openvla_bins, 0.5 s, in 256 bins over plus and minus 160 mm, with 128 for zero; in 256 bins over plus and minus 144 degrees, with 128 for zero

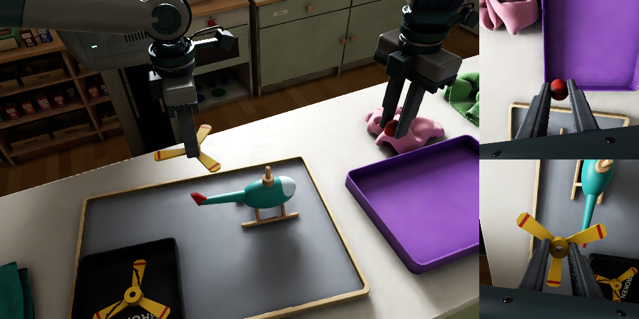R -92 -29 674, 5 70 71, 21 69 -69, 29. L 295 -65 675, 7 70 71, 47 60 -65, 26. Camera 1349, -6 -71 -71

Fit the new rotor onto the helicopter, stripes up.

215 140 117 128 128 128 37 128 128 128 128 128 128 1
